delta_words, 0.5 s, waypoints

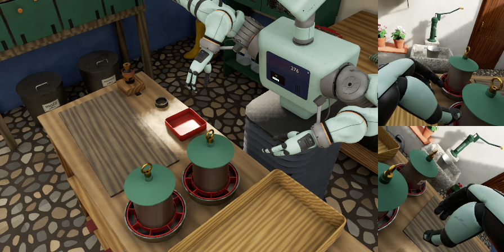R 3 620 871, 0 100 0, -77 0 -63, 29, tips 13 18 105, 17 60 105, 4 60 105. L 186 657 642, -62 56 55, 66 0 75, 27, tips 13 -12 105, 13 -67 106, 6 -37 62. Base. Camera 936, -4 67 74, 100 5 0

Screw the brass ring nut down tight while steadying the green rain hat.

R left 7 up 7 away 28 tipaway 1 cw 11 open 1t501500500i500499500m500500500 L up 1 near 1 tipaway 0 open 1t500501499i500500500m500500500 B500500500
